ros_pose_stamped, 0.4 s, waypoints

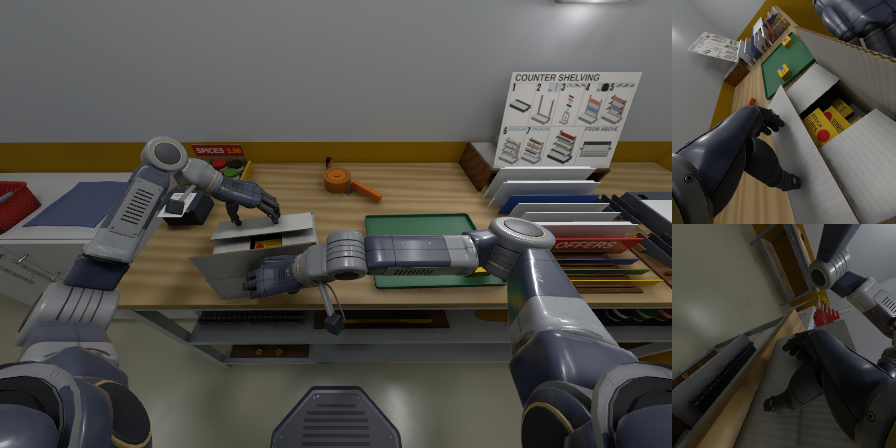R 351 137 82, 34 22 -91, -23 96 15, 83, tips 15 -2 125, 21 96 125, 4 96 125, -12 96 122, -25 97 106. L 519 213 131, 9 -4 -99, -12 99 -5, 84, tips 10 2 124, 20 -97 125, 4 -96 125, -13 -96 122, -28 -97 106. Base. Head 0 47. Camera 112 0 567, 68 0 -74, 0 -100 0
right_pose: {position: {x: 0.3509, y: 0.1368, z: 0.0819}, orientation: {x: -0.102, y: 0.973, z: 0.095, w: 0.183}}
right_gripper: {position: 0.0832}
right_thumb: {thumb_x: 0.0149, thumb_y: -0.0023, thumb_z: 0.1247}
right_index: {index_x: 0.0209, index_y: 0.0957, index_z: 0.1252}
right_middle: {middle_x: 0.0038, middle_y: 0.0960, middle_z: 0.1249}
right_ring: {ring_x: -0.0122, ring_y: 0.0964, ring_z: 0.1218}
right_little: {little_x: -0.0251, little_y: 0.0970, little_z: 0.1060}
left_pose: {position: {x: 0.5190, y: 0.2127, z: 0.1310}, orientation: {x: -0.059, y: 0.997, z: -0.023, w: 0.045}}
left_gripper: {position: 0.0836}
left_thumb: {thumb_x: 0.0096, thumb_y: 0.0021, thumb_z: 0.1241}
left_index: {index_x: 0.0198, index_y: -0.0973, index_z: 0.1248}
left_middle: {middle_x: 0.0043, middle_y: -0.0958, middle_z: 0.1253}
left_ring: {ring_x: -0.0125, ring_y: -0.0960, ring_z: 0.1216}
left_little: {little_x: -0.0276, little_y: -0.0969, little_z: 0.1062}
base: {forward: 0.0000, left: 0.0000, turn_left: 0.000}
head: {pan: 0.001, tilt: 0.828}

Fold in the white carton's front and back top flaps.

right_pose: {position: {x: 0.3519, y: 0.1363, z: 0.1056}, orientation: {x: -0.098, y: 0.974, z: 0.094, w: 0.182}}
right_gripper: {position: 0.0834}
right_thumb: {thumb_x: 0.0147, thumb_y: -0.0018, thumb_z: 0.1245}
right_index: {index_x: 0.0207, index_y: 0.0963, index_z: 0.1253}
right_middle: {middle_x: 0.0038, middle_y: 0.0962, middle_z: 0.1249}
right_ring: {ring_x: -0.0124, ring_y: 0.0956, ring_z: 0.1217}
right_little: {little_x: -0.0306, little_y: 0.0977, little_z: 0.1059}
left_pose: {position: {x: 0.5542, y: 0.2204, z: 0.1339}, orientation: {x: -0.075, y: 0.995, z: -0.058, w: 0.041}}
left_gripper: {position: 0.0829}
left_thumb: {thumb_x: 0.0199, thumb_y: 0.0029, thumb_z: 0.1245}
left_index: {index_x: 0.0221, index_y: -0.0951, index_z: 0.1257}
left_middle: {middle_x: 0.0044, middle_y: -0.0955, middle_z: 0.1258}
left_ring: {ring_x: -0.0125, ring_y: -0.0962, ring_z: 0.1216}
left_little: {little_x: -0.0274, little_y: -0.0967, little_z: 0.1066}
